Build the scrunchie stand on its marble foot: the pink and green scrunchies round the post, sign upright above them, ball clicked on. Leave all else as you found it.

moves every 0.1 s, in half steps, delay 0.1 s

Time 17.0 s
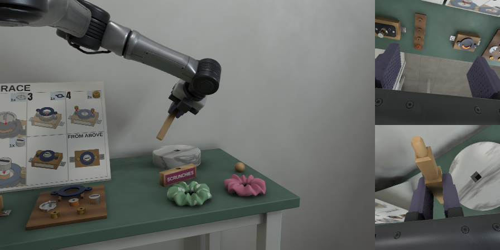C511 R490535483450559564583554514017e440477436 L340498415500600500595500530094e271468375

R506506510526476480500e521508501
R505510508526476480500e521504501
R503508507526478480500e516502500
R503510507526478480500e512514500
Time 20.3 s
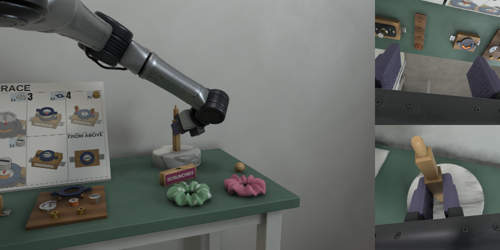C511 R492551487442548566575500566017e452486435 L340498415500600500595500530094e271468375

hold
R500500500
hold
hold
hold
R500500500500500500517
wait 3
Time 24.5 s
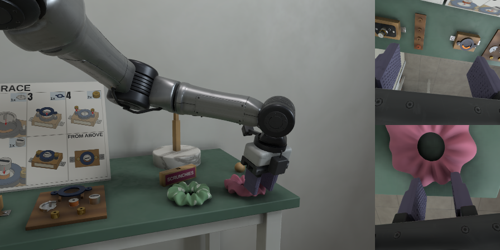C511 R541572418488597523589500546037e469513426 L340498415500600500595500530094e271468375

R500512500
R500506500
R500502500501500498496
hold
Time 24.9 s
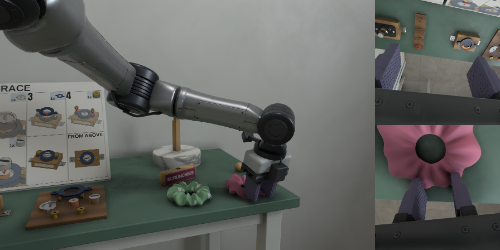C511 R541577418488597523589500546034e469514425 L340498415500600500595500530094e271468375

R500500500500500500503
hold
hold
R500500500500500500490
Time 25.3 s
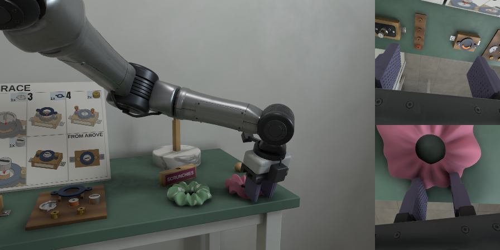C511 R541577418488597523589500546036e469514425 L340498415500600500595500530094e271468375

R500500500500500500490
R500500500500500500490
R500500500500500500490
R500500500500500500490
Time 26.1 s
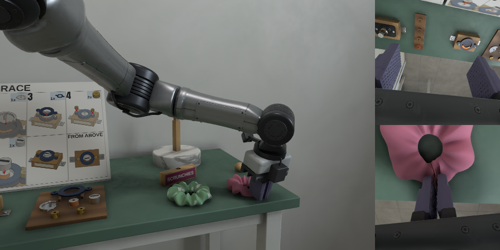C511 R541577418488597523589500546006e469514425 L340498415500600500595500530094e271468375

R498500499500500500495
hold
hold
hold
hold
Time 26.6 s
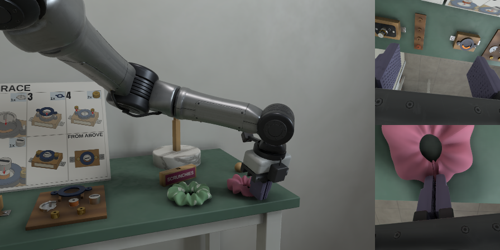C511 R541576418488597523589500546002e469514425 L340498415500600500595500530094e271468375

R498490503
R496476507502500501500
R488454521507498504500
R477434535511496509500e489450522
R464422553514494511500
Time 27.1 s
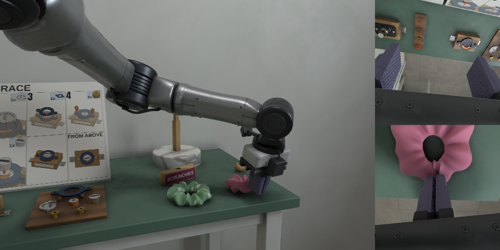C511 R540573419488596524589500546002e468511427 L340498415500600500595500530094e271468375

R455420564518492513500
R449422570520490514500
R447424573520492514500e478408524
R448424576520492514500e478398522
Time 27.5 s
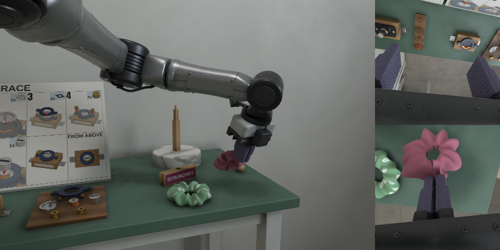C511 R531555432477591535586501551002e463498432 L340498415500600500595500530094e270467375

R447426578521492515500e482392515
R445430577520490514500e480406509
R445430577520490514500e475416504
R444432578520492514500e480412498
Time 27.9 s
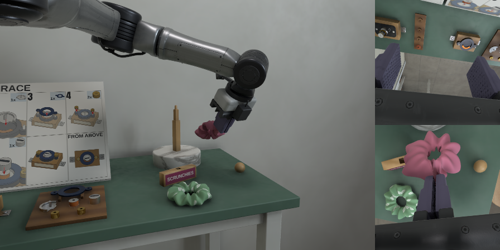C511 R520540448466582546583502556002e458477435 L340498415500600500595500530094e271467375

R443434580520492514500e480420495
R442436582521492515500e478438494
R442444582520492514500e475456495
R443460580520492514500
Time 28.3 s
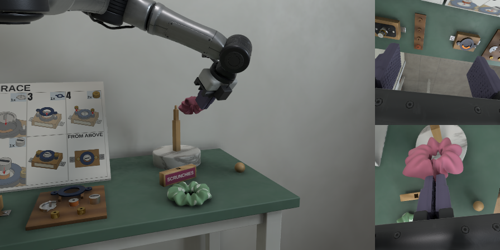C511 R508526465456571555579502562002e454462435 L340498415500600500595500530094e271468375

R447476573518492513500
R460494555515494509500
R475504534510496506500
R489508514
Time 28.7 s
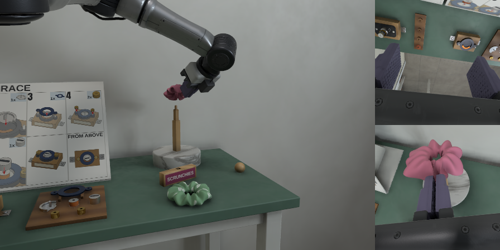C511 R498521480447559560575500566002e451458434 L340498415500600500595500530094e271468375

R498504503502500501500
hold
hold
R500508500
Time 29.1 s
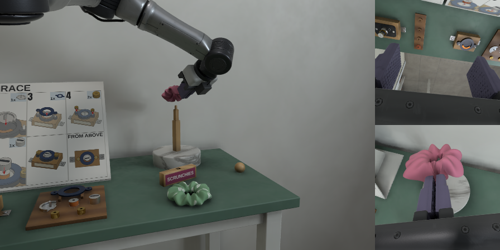C511 R496522482446557561575500566002e451459434 L340498415500600500596500530094e271468375

R498518499
R498530496
R498538496
R497542498
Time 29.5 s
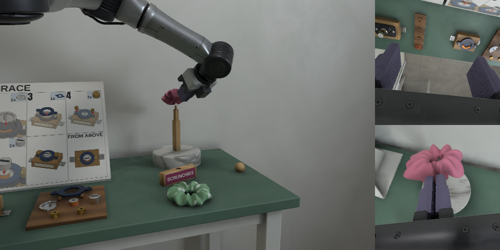C511 R496524482446557561575500566002e451461435 L340498415500600500595500530094e270468375

R497540501
R500538500
R500536500
R500528500
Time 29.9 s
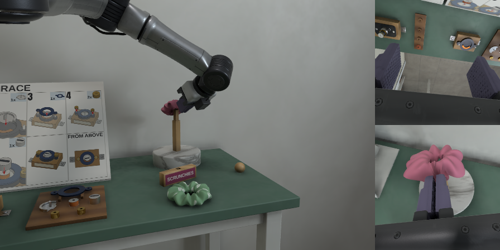C511 R496532481445557561575500566002e452466435 L340498415500600500595500530094e270468375

R499518502
R500510500
hold
hold
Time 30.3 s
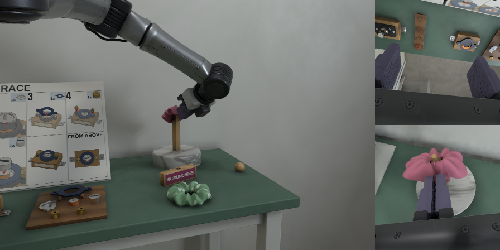C511 R496538481446557561575500566002e453469436 L340498415500600500595500530094e270468375

hold
R498506503
R494514506
R495522504
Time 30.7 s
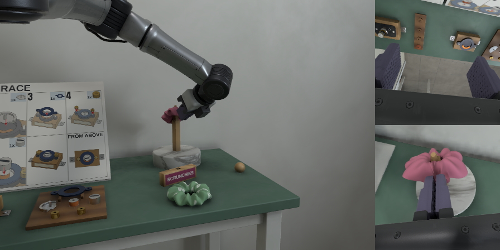C511 R495539482446557561575500566002e453470436 L340498415500600500595500530094e271468375

R499526502
R505528496
R506528494
R502528497
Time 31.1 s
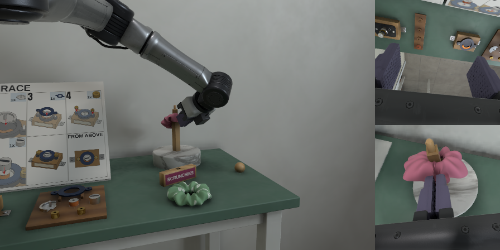C511 R495544482446557561575500566002e453473436 L340498415500600500595500530094e271468375

R497530501
R495528504
R494526506
R498526503
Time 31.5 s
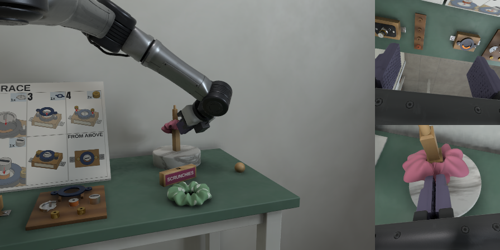C511 R495550482446557561575500566002e455477436 L340498415500600500595500530094e271468375

R500526500
R501526498
R502524497
R501514498
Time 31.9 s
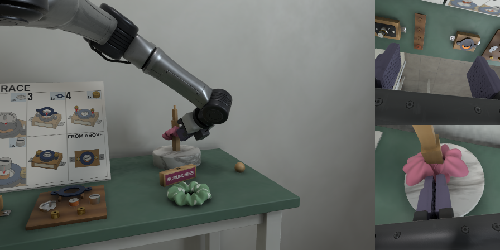C511 R495555482446557561575500566002e456481436 L340498415500600500595500530094e271468375

hold
hold
hold
R500514500
R500528500
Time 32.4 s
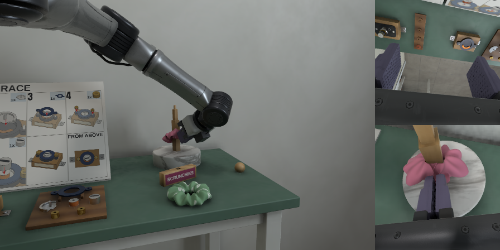C511 R495556481446557561575500566002e456483435 L340498415500600500595500530094e270468375

R501534498
R501530498500500500528
R500518500
hold
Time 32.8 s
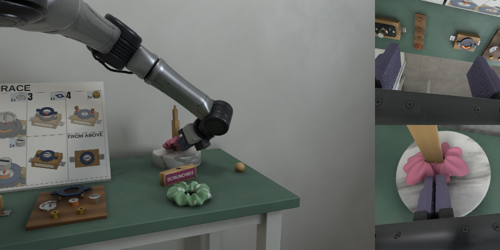C511 R496563481445557561575500566002e458487435 L340498415500600500595500530094e270468375

hold
hold
hold
hold
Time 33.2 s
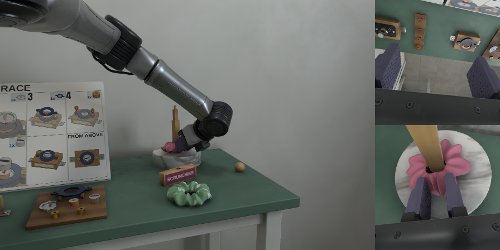C511 R496563481445557561575500566027e458488435 L340498415500600500595500530094e270468375

hold
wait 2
R508496491
R516490477498500499500
R528484454494502494500e508482502
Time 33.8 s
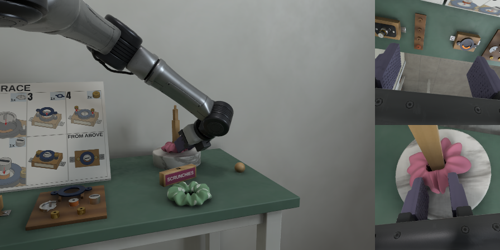C511 R497563480446558561575500566030e458488435 L340498415500600500595500530094e270468375

R534480432489506491503
R532484407482508487500
R522490392476510486505
R515498385473510484500
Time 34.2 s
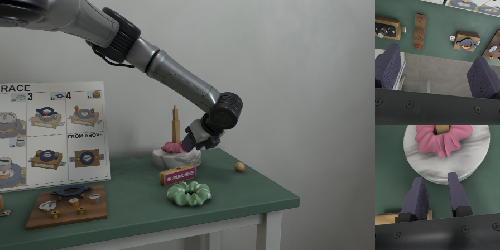C511 R503559464453567557578501563030e457484435 L340498415500600500595500530094e271468375

R511502383472510481506
R510504382472510481500
R508506381470512480500e470516499
R506510380470512480500e476520497
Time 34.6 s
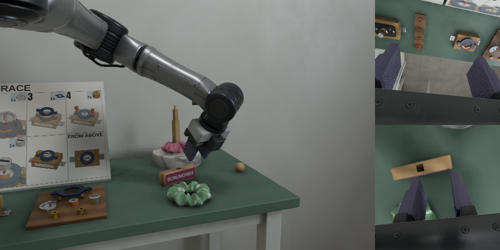C511 R505559443465580548582502557036e450484436 L340498415500600500595500530094e271468375

R505512382472510481500
R505518386472510481500
R506524396474510482500
R504526423479508488500
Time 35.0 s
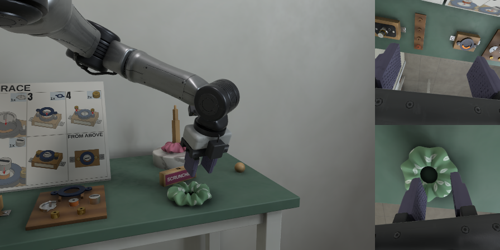C511 R506562416482593531587501549036e445490435 L340498415500600500595500530094e271467375

R502522450486506492500
R502512478
R500504493497500498500
hold
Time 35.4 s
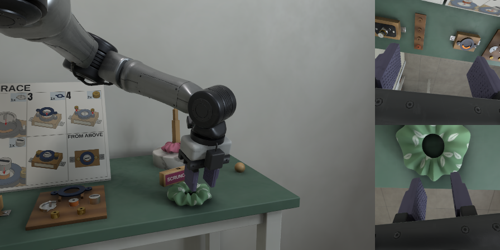C511 R506565407488596524589500546036e443496434 L340498415500600500595500530094e271468375

hold
R500508500
R500520500
R500532500e507514497
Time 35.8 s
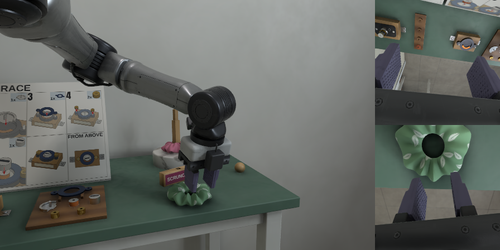C511 R506566407488597523589500546036e443497434 L340498415500600500595500530094e270468375

R499540502
R501538503
R500532500
R500522500
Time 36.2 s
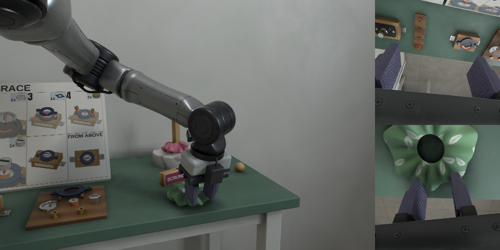C511 R506574408488597523589500546036e444501433 L340498415500600500595500530094e270468375

R500514500
hold
hold
hold
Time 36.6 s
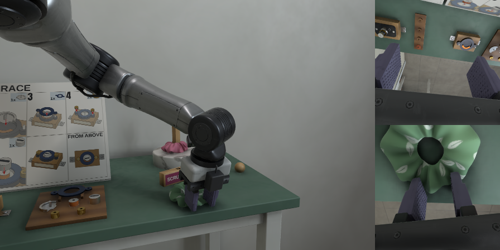C511 R506577408488597523589500546036e444503432 L340498415500600500595500530094e271468375

R500500500500500500490
R500500500500500500490
R500500500500500500490
R500500500500500500490
R500500500500500500490
R500500500500500500490
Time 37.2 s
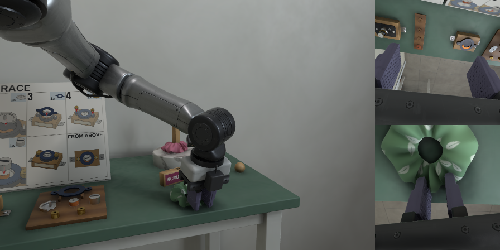C511 R506577408488597523589500546023e444503432 L340498415500600500595500530094e271468375

R500500500500500500492
R500500500500500500494
hold
R500500500500500500495
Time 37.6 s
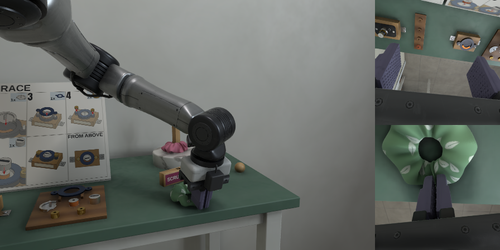C511 R506577408488597523589500546004e444503432 L340498415500600500595500530094e271468375

hold
hold
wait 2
R499490502
R499476506502500501500
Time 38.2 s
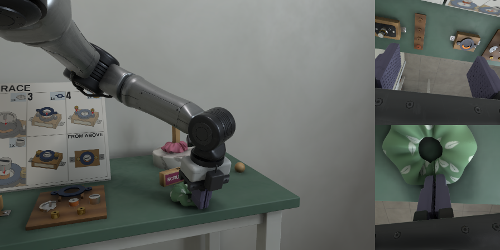C511 R506576408488597523589500546002e444503432 L340498415500600500595500530094e271468375

R497454521507498504500
R494436541512496507500e502446513
R492424560514494511500e501430514
R489420577518492513500e497424512
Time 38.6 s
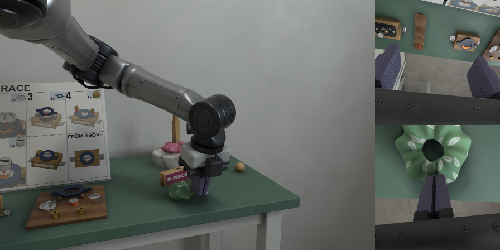C511 R506568412485595527588500547002e444496434 L340498415500600500595500530094e271468375

R488422583520492514500
R486424587520492514500
R487426588521492515500
R486426590521490515500
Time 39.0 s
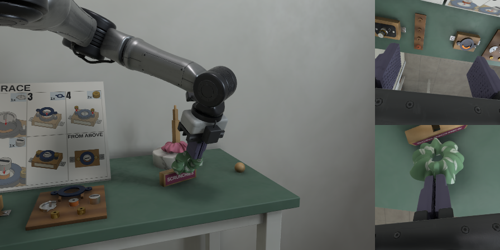C511 R503552428475589538585502552002e443481436 L340498415500600500596500530094e270467375

R488428591520490514500
R487430592520492514500
R487432592520492514500
R487434592521492515500e510446494
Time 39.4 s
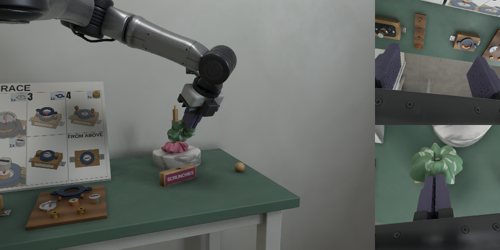C511 R501537448463580548581502558002e443469436 L340498415500600500595500530094e270467375

R486438594522492513500e513452494
R487444597521492512500e517462494
R485458596520492514500
R487474588518494513500
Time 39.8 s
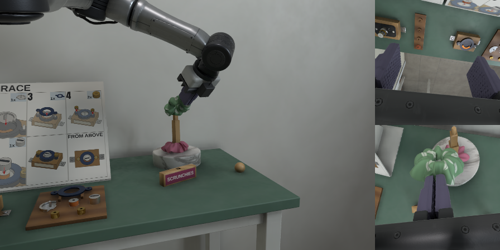C511 R498524467453568556578501563002e445459435 L340498415500600500595500530094e270468375

R492494565515496509500
R494506541510496506500
R499510518
R500506504502500501500
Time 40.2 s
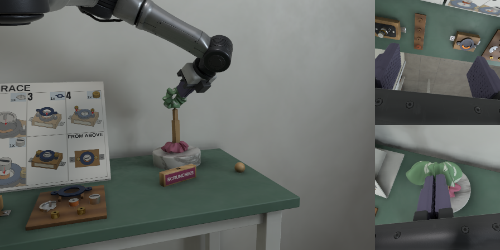C511 R496521481446559561575500566002e449459435 L340498415500600500595500530094e271468375

hold
hold
hold
R502508501
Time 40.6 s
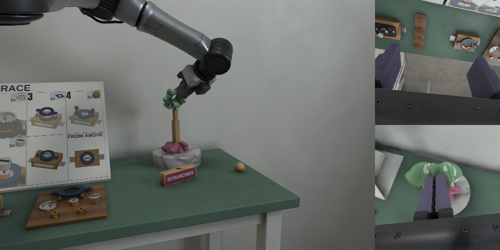C511 R496522482446557561575500566002e450459435 L340498415500600500595500530094e271468375

R503518502
R503530502
R502538504
R502542504
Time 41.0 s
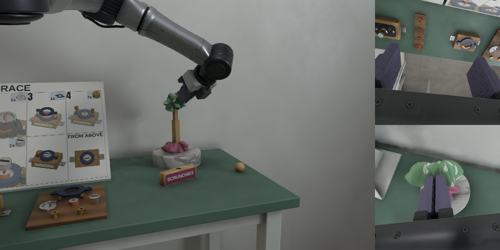C511 R496525483446557561575500566002e451462435 L340498415500600500595500530094e271468375

R502540501
R500538500
R500536500
R500528500
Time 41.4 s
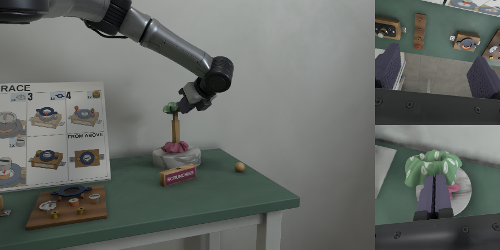C511 R496533483446557561575500566002e452468436 L340498415500600500595500530094e271468375

R500520500
hold
hold
hold
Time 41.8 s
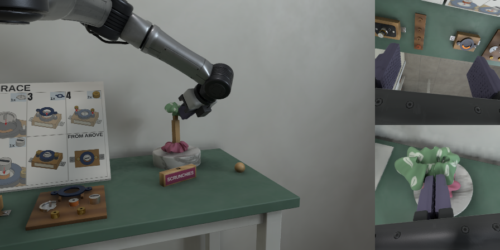C511 R496538483446557561575500566002e453471436 L340498415500600500595500530094e271468375

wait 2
R499492502
R499482502
R496466502
R495452504
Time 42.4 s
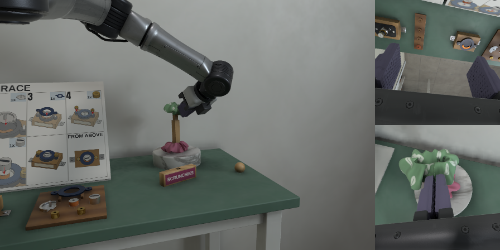C511 R496535483446557561575500566002e453469436 L340498415500600500595500530094e271468375

R493444508
R491444511
R487448513
R486452515
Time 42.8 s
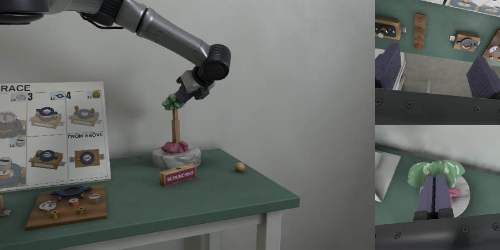C511 R495524485446557561575500566002e450463435 L340498415500600500595500530094e271468375

R487464513
R492476509
R495488504
hold
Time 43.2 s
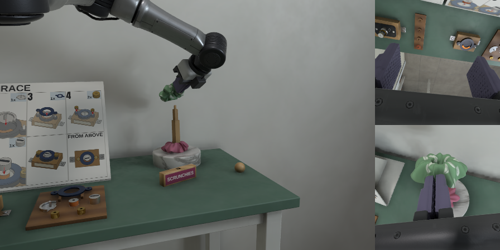C511 R493517487446557561575500566002e447458434 L340498415500600500595500530094e271468375

hold
hold
hold
hold
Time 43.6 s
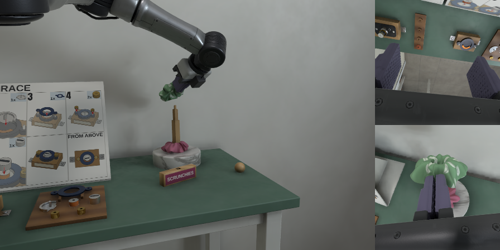C511 R492517487446557561575500566002e447457434 L340498415500600500595500530094e271468375

hold
hold
hold
hold
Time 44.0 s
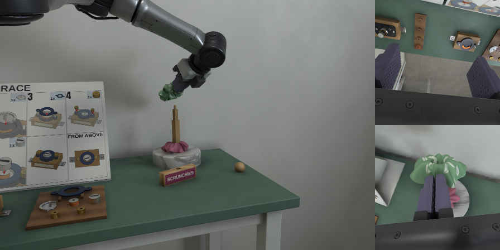C511 R492517487446557561575500566002e447457434 L340498415500600500595500530094e271468375

hold
hold
hold
hold
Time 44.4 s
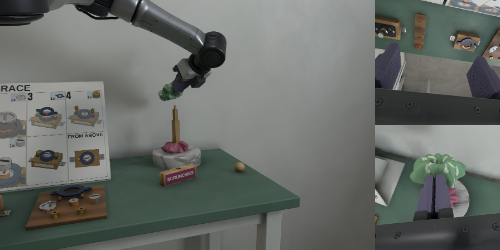C511 R492517487446557561575500566002e447457434 L340498415500600500595500530094e271468375

R502504497
R504510493
R505520487
R506528485
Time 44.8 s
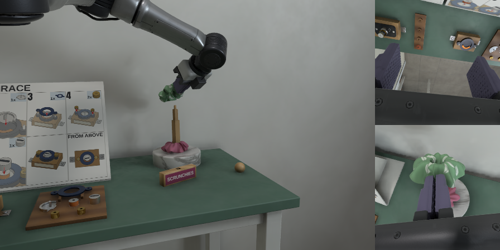C511 R493518487446557561575500566002e447458434 L340498415500600500595500530094e271468375

R507532484
R509532485
R510534487
R508536491e515516502
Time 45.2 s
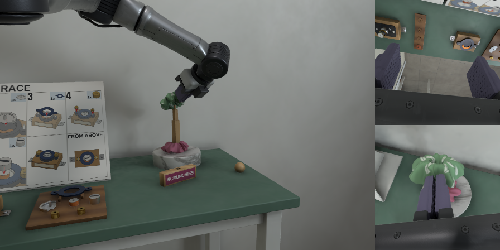C511 R495525483446557561575500566002e449462435 L340498415500600500595500530094e271468375

R503536495
R501534498
R500536500
R500536500
